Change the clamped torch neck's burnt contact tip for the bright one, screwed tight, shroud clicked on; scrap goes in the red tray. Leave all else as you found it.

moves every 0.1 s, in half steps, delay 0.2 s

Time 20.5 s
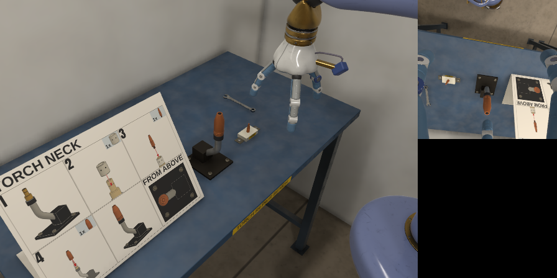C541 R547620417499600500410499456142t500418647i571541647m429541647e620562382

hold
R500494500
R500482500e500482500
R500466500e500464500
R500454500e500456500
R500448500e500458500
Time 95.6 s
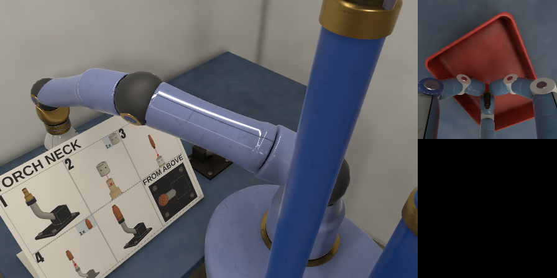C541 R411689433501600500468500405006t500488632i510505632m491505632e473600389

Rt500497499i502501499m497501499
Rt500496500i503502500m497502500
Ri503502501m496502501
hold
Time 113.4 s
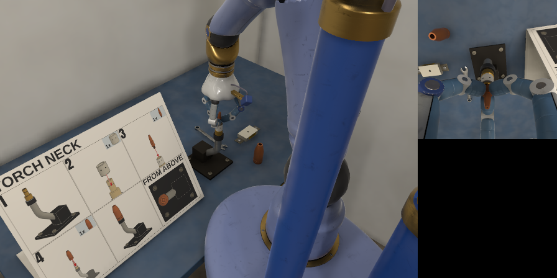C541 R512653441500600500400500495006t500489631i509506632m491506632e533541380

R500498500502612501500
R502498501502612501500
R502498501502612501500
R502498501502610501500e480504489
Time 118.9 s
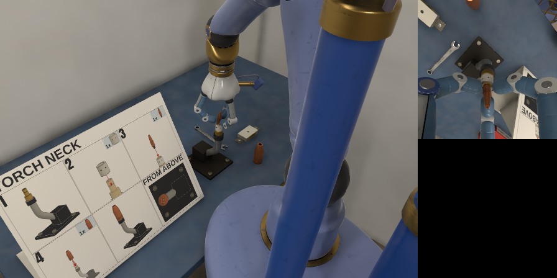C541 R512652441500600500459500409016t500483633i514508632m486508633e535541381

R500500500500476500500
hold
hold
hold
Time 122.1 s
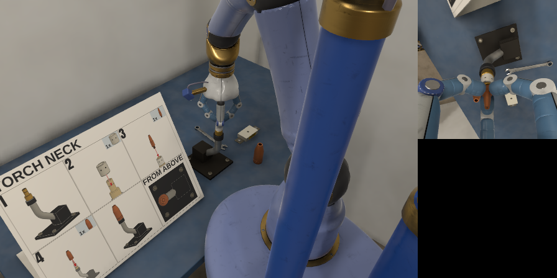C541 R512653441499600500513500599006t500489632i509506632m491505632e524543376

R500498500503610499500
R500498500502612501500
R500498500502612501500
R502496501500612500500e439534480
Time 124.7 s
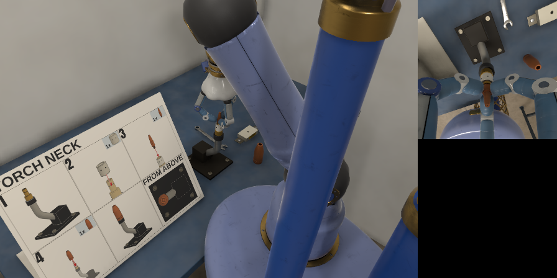C541 R512653441500600500600500497011t500485632i512507632m488506632e506551369

R502498501498390499500i501501500e549478516
R500500500498390499500
R500500500498390499500
R500500500498390499500
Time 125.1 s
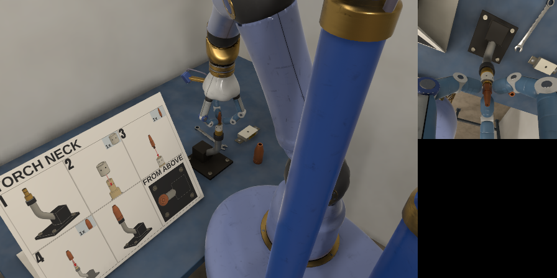C541 R512653441500600500570500571016t500484633i514508632m486508633e518545373

R499500502498390499500
R500500500498390499500e522494511
R500498500497390501500
R500500500497388501500
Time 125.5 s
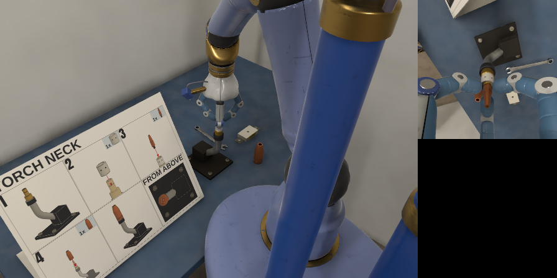C541 R512653441500600500496500600016t500484633i514508632m486508633e526543376

R500500500500388500500
R500500500500390500500
R500498500498392499500e505500504
R500500500498390499500
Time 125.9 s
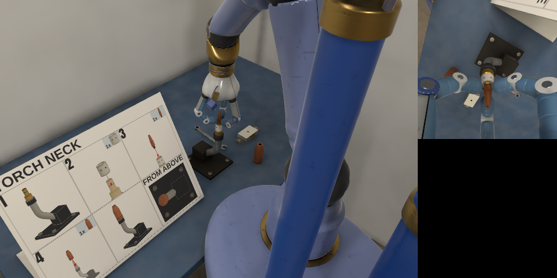C541 R512653441500600500424500565016t500484633i514508632m486508633e530542378

R500500500498388499500
R500500500498390499500
R500500500500390500500
R500500500500390500500
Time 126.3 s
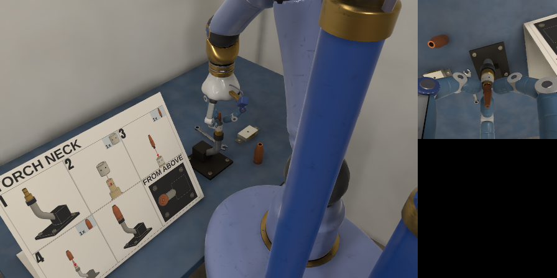C541 R512653441500600499402500478016t500484633i514508632m486508633e532542380

R501500498498388499500
R500500500498388499500
R500500500500390500500
R500500500500396500500e503498499
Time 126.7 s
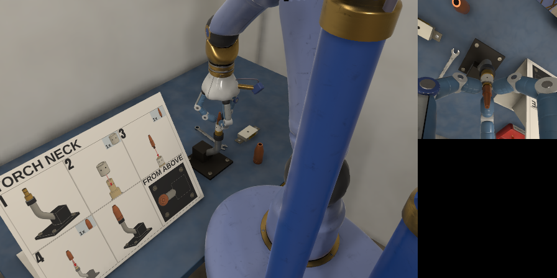C541 R512653441501600500449500414016t500484633i514508632m486508633e535541381

R500500500500436500500
R500500500500476500500
hold
hold
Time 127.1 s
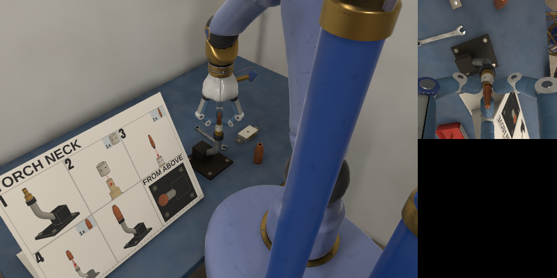C541 R512653441501600500496500400016t500484633i514508632m486508633e535541381

R500498500500500500500
hold
R500500500500502500500t500505500i496498500m504498500
R500500500500506500500
R500500500500520500500t500505500m504498500
R500500500500538500500t500499500i496498500m505497500
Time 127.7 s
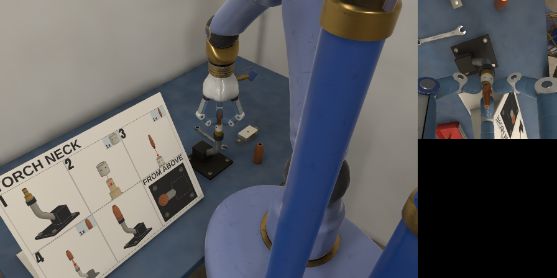C541 R512653441501600500496500400014t500485633i513508632m487507633e535541381

R500500500500562500500t500499499i498499500m500500499
R500500500500588500500t500502498i498499498m503498497
R500500500500604500500t500506497i495498496m505497495
R500500500502610501500t500507497i494497495m508495495
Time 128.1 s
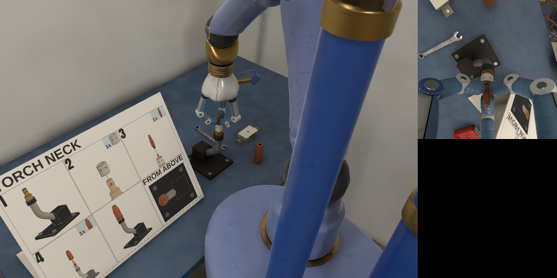C541 R512653441501600500461500408009t500487633i510506633m490506633e534541381

R500500500502610501500m507495495
R500498500502612501500t500504498e487502494
R500498500500612500500
R500498500500612500500i494496496
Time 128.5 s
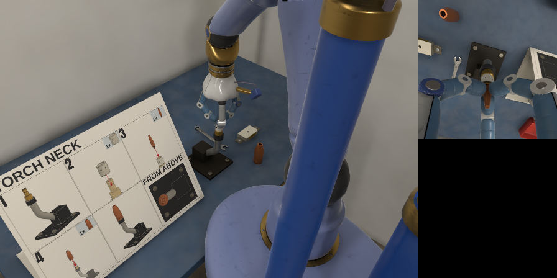C541 R512653441500600500410500456006t500489632i509506632m490506632e534541380

R502498501502612501500
R500498500502610501500
R500498500502610501500
R502498501500610500500e482504492
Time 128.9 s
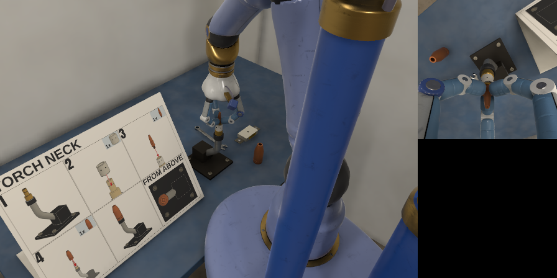C541 R512653441500600500407500536006t500489632i509506632m490506632e531542379

R502498501502612501500
R502498501502610501500
R502498501502612501500
R502498501502612501500e473506487
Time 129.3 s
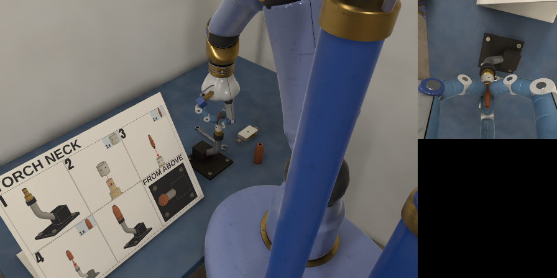C541 R512653441500600500462500593006t500489632i509506632m490505632e528542377

R500498500502610501500
R500498500502610501500
R502498501502610501500
R502498501502610501500e452520480
